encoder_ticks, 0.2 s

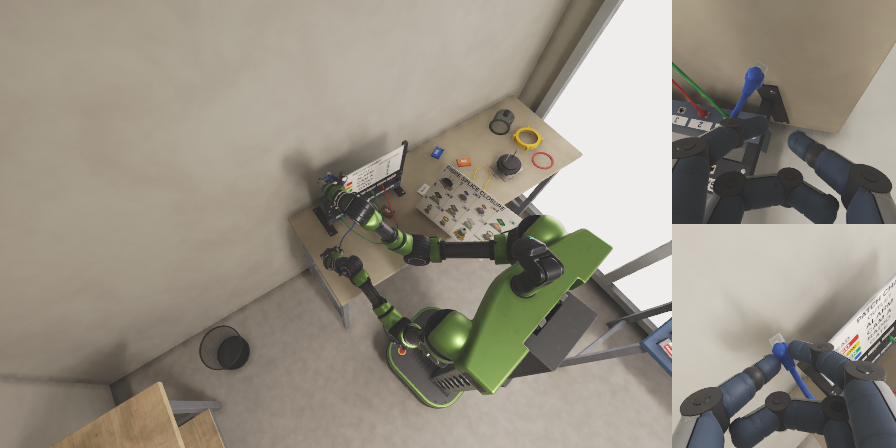R joints -38 61 84 -34 -70 150, 749 83 1407, 73 -42 -54, -66 -64 -39, 0, tips 0 -11 146, 12 12 147, -12 -22 98. L joints -4 10 103 -21 -64 -87, 689 170 968, 64 -40 -65, 40 90 -16, 0, tips 0 12 145, 12 -21 147, -12 22 97. Torso joints 648. Base. Camera 141 541 2552, 36 -27 -89, -68 -73 -5
1619,2744,3002,1656,1257,3753,0,0,-11,146,12,12,147,-12,-22,98,2008,2166,3216,1809,1319,1054,0,0,12,145,12,-21,147,-12,22,97,648,0,0,2048

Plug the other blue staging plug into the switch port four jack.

1619,2744,3001,1657,1258,3753,0,0,-1,142,12,-5,140,-12,-22,97,1964,2147,3253,1733,1204,1140,0,0,12,145,12,-21,146,-12,22,97,648,0,0,2048
